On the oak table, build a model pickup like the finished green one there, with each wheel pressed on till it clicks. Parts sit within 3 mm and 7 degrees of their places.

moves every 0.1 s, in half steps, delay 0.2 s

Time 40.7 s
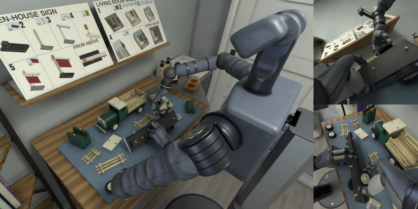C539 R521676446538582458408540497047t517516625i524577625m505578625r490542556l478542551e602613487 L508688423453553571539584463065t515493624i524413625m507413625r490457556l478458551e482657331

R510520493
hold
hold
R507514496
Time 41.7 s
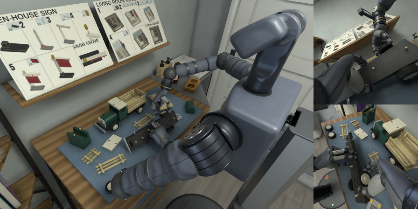C539 R521676446537582457408540497047t516515624i524576625m505577624r490543556l478542551e602613487 L508688423453553571539584463065t515493624i524413625m506413625r490457556l478458551e482657331

Rt504548482
hold
hold
R502500499
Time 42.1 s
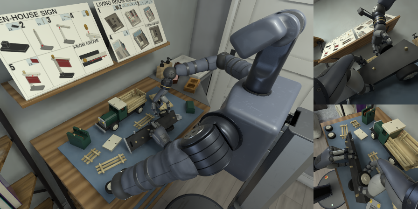C539 R521676447537582457408540498047t515515624i524577625m505578625r490543556l478542551e602613487 L508688423453553571539584463065t516493624i524413625m506413625r490457556l478458551e482657331

R502504496t503537489i498482496m500482495
Rt501513498i499494499m500494499
Rt500499500i500501500m500501500
Rt500498500i500502500m500502500
Rt500498500i500503500m500503500
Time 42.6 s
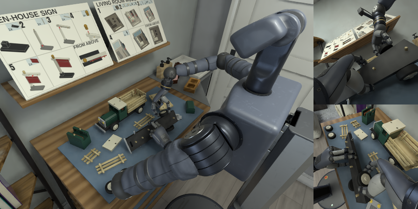C539 R521676446537583457408540498048t515515624i523577625m505578625r490543556l478542551e602613487 L508688423452553571539584463065t516493624i524413625m506413625r490457556l478458551e482657331

Rt501497500i500504500m500504500
Rt500488499i500512500m500512500r500498503l500498503
Rt500491499i500509500m501510500r500497504l500499504
Rt500495500i500505500m501505500r500498506l501498506
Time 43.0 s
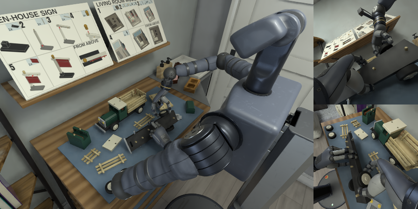C539 R521676446537582457408540497054t515511624i523580625m505581625r490543556l478542551e602613487 L508688423452552571539585463065t516493624i524413625m506413625r490457556l478458551e482657331

Rt500501500m501499500l501499503
Rt500502501l500500502
Rr500500502l500500502
Rr500500502
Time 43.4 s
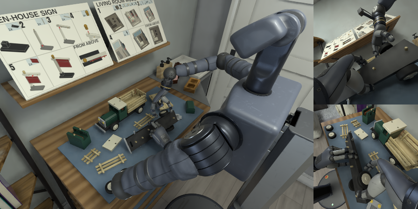C539 R521676446537582457408540497071t515503624i523589625m506590625r490540562l478540556e602613487 L508688423452552571539585463065t516493624i524413625m506413625r490457556l478458551e482657331

Rr500500502
Rr500500502l501500501
Rr500500502
R499498503
R498492504l500499501
R494484509
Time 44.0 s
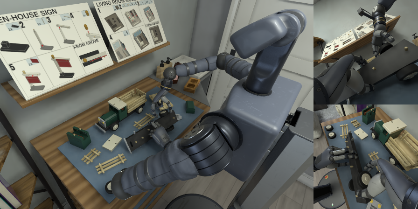C539 R521676446537582457408540497069t515505625i523588625m506589625r490540566l479540559e602613487 L508688423452552571539585463065t516493624i524413625m506413625r490457556l478458551e482657331

R489478512
R487472513 L500500500
R488472515 L500496500499500498500
R489478512 L500492500496500493500
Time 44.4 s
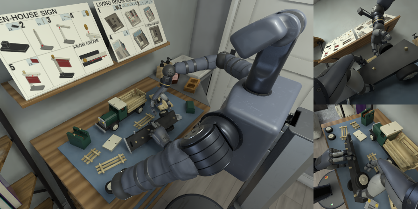C539 R519672448537582457408540497069t515505625i523588625m506589625r490540566l478539559e601612487 L508688423452552571539585463065t516493624i524413625m506413625r490457556l478458551e482657331

R493484507 L500486500491498489500
L498484501486496485500
R500498500 L498486504481496481500
L498492504478498476500e488488503
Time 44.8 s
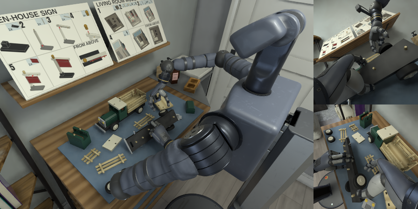C539 R517668451537582457408540497069t515505625i523588625m506589625r490540566l478539559e600610487 L508686423455559567544580459065t517494624i524413625m506414625r490457556l478458551e481657330

L499496503477498475500t503449486m500524494e487486506
L498500501477498475500
L497500502478496476500
L497502502476496477500
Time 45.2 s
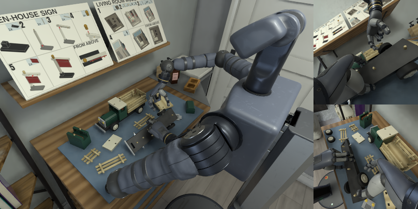C539 R517668451537582457408540497069t515505625i523588625m506589625r490540566l478539559e600610487 L508686424466577554557563447065t517494624i523413625m506414625r490457556l478458551e479654331

L498504504475498476500e490488514
L498506504475498476500t502449486
L498506504475498476500
L497508502477496475500
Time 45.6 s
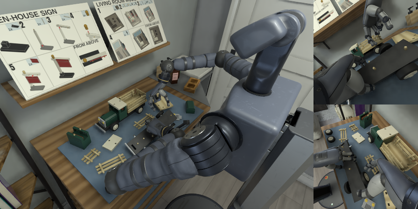C539 R517668451537582457408540497069t515505625i523588625m506589625r490540566l478539559e600611487 L507688424480590538568540439065t517494624i524413625m507414625r490457556l478458551e477652332

L497508502478496476500e494488516
L498512504477498479500e492486517
L498514504480498480500
L497514502486498485500
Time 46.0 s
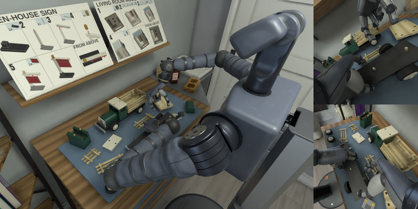C539 R517668450537582457408540497069t515505625i523588625m506589625r490540566l478539559e600611487 L507691424497598520575516435065t516494624i524413625m507413625r490457556l478458551e476650335

L498510501492500491500
L500506500497500495500
L499502498
hold
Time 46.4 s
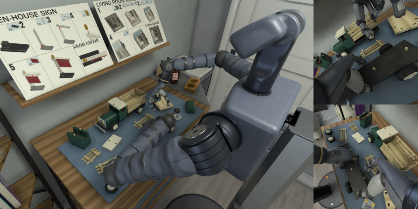C539 R517668451537582457408540497069t515505625i523588625m506589625r490540566l478539559e600610487 L507694424506599510576502435065t516494624i524413625m507413625r490457556l478458551e475649337

hold
L500500500
hold
L502502499498500501500t502461493i499520498m499519496
Lt500486499i500507500m500507499
L500502500500500500500t500501500i500499500m500499500
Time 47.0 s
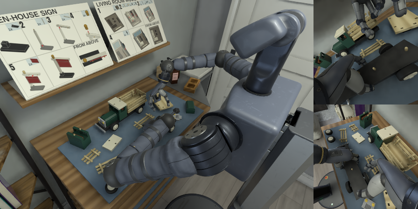C539 R517668451537582457408540497069t515505625i523588625m506589625r490540566l478539559e600610487 L507695424507599510576501435065t516494624i524413625m507413625r490457556l478458551e475649337

Lt500502500i500498500m500498500
Lt500503500i500497500m500497500
Lt500503499i500496500m500496500
Lt500511499i500489500m500489500r500500503l501502502
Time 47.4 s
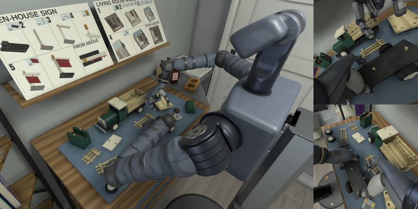C539 R517668451537582457408540497069t515505625i523588625m506589625r490540566l478539559e600610487 L507695424506599510576501435070t516497624i524411625m507411625r490457556l478458551e476649337

Lt500508500i500491500m500491500r500501504l500501503
Lt500504501i500496500m500496500r500502507l501502505
Lt500498501i500503500m500502500r500501504l500501503
Lr500499504l500500502
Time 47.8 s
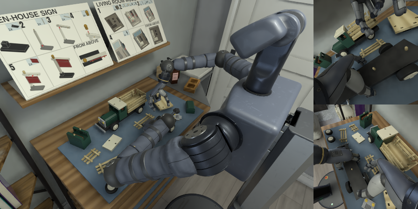C539 R517668451537582457408540497069t515505625i523588625m506589625r490540566l478539559e600610487 L507695424506599509576501435089t515506624i524401625m507402625r490458559l478459553e476649337

Lt500498500r500500502l500500502
Lr500500502
hold
Lr500501501l500500502
Rt500496500i500505500m500505500 Lr500501501
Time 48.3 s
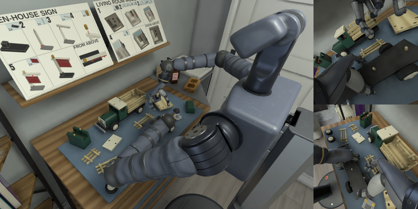C539 R517668451537582457408540497069t515505625i523588625m506589625r490540566l478539559e600610487 L507695424506599510576501435083t516503624i524405625m507404625r490459564l478460558e476649337

R498500494503502501500t500490500i500511500m500511500 L502494499
R497502488507506503500 L501488497r500500501l501501501
R493504478512512507500m500506500 L498476497r500500501
R493508471515518509500t500498500e504490502 L496464493t499496500i500504500m500504500
R491510463519520511500e496490500 L491458482500504500500t500489501i499505501m500505500r500500499l500500499
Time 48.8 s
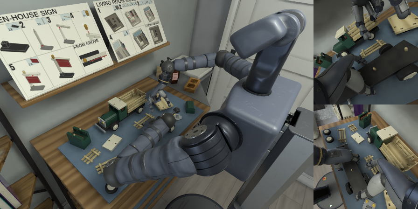C539 R517669449535584459408539502088t515496625i523599625m506598625r490540566l478539559e600610487 L507693424506599509576501435083t516503624i524405625m507404625r490460566l478461559e475649337

R489514462521522510500e487494499 L481460467498510501500t500497500i500503500m500503500r499500500l500499500
R488516460521522510500e482500498 L471468447497516502500t500487501i500506501m500506500r500500499l500500499
R487518461523522509500e470506493 L464478433497522502500t500503499i500499499m499500500r500500501l500500501
R487520461523522509500e463512491 L459490422497526502500m500499500
